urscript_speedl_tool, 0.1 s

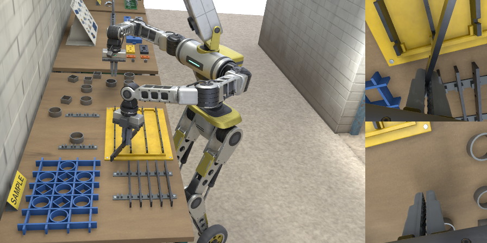R -260 823 1809, 0 100 0, -99 0 -14, 4. L -138 885 1314, -4 99 -13, 94 -1 -35, 6. Base. Camera 975, 5 51 86, 100 -10 0

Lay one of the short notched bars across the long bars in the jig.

speedl(in_tool([0.000, 0.000, 0.000, 0.00, 0.00, 0.00]), a=5) # right
rq_move(239) # right
speedl(in_tool([0.227, -0.108, -0.027, 0.07, -0.04, 0.62]), a=5) # left
rq_move(255) # left
set_base([0.000, 0.000, 0.00])
